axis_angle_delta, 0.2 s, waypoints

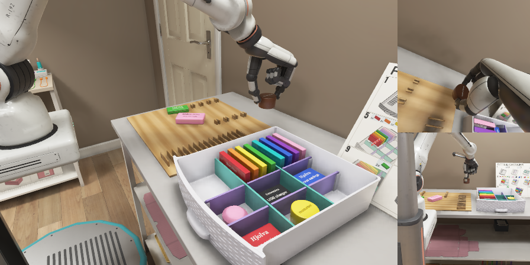R 740 -270 146, 6 7 -100, 98 -18 5, 27, tips 21 32 176, 22 100 178, 9 63 90, -14 59 81, -31 59 73. Base. Camera 214 -832 406, 40 80 -45, 88 -47 -5

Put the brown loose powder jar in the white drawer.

position: -1.5 -5.3 0.3; rotation: -0.07 0.04 -1.00 3.7; gripper: 1.3; thumb: 0.1 1.4 -0.3; index: 0.1 -1.4 -0.3; middle: 0.0 0.2 -0.1; ring: 0.0 0.1 -0.1; little: 0.1 0.0 0.0
base: 0.0 0.0 0.0
